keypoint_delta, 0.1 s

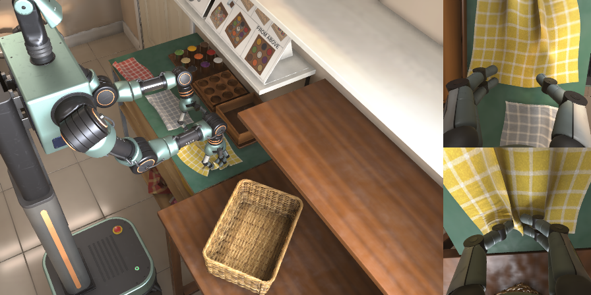R 15 1467 1175, 2 100 1, 87 -3 50, 13, tips 0 -15 144, 12 13 146, -12 18 145. L -71 1436 1355, 23 94 -27, -86 6 -50, 64, tips 0 41 145, 12 -40 146, -12 -40 147. Base. Camera 1484, 2 76 65, 100 -3 0

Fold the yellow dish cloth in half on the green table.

R499502500509500504491501494t500509497i500492497m500492498 L494501497510499505492500494t500490500i500507499m500507500
